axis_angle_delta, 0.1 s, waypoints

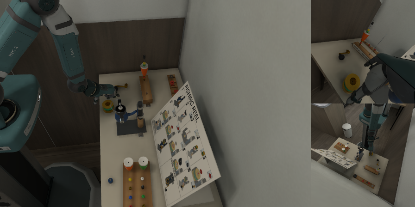R 379 250 88, -7 16 -98, 93 37 0, 71, tips 15 -13 123, 15 105 124, 7 43 74. Base. Camera 529 -512 973, 7 63 -77, 100 -7 4

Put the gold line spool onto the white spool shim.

position: 0.0 0.0 -1.0; rotation: 0.42 -0.62 -0.66 0.3; gripper: 5.9; thumb: 0.0 1.1 0.1; index: 0.0 -0.9 0.1; middle: 0.0 0.0 0.0
base: 0.1 0.0 -0.1
